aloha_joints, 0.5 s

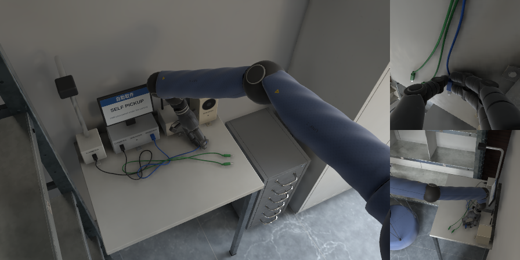R joints 85 6 -131 44 -83 26 121, 874 -219 16, -34 -26 -91, 93 4 -36, 3, tips 0 -25 181, 15 -1 170, -15 2 171. Torso joints 871. Base. Camera 166 247 1166, 53 -33 -78, -51 -86 2
[1.482, 0.102, -2.281, 0.768, -1.445, 0.454, 2.105, 0.02, 0.000, -0.025, 0.181, 0.015, -0.001, 0.170, -0.015, 0.002, 0.171, 0.871, 0.000, 0.000, 0.000]

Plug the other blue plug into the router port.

[1.549, 0.118, -2.320, 0.860, -1.425, 0.496, 2.155, 0.00, 0.000, -0.004, 0.174, 0.015, -0.013, 0.159, -0.015, -0.011, 0.165, 0.871, 0.000, 0.000, 0.000]
